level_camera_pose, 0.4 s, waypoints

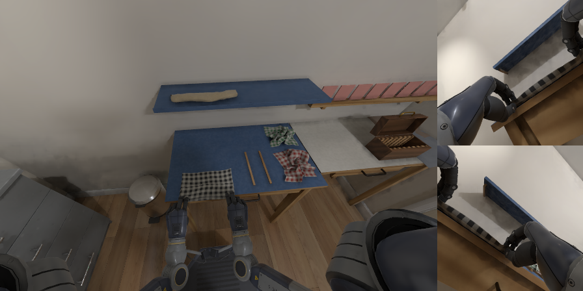R 48 627 250, -9 45 89, -8 -89 45, 0, tips 16 42 123, 24 56 125, 6 55 125, -10 43 56, -22 42 51. L -145 628 231, -8 45 89, 0 89 -45, 0, tips 16 -42 122, 24 -56 125, 6 -56 124, -10 -43 56, -22 -42 51. Base. Head -6 49. Camera 1442, 0 75 66, 100 0 0
R512657313491545589492411545000t500500500i500500500m500500500r500500500l500500500 L464657308492545589500589455000t500500500i500500500m500500500r500500500l500500500 B500500500 E500500

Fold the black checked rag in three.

R512651314492558581491419558000t501509496i499494498m500495498l501500501 L463652309492558581502581442000t500492497i499506498m499504498
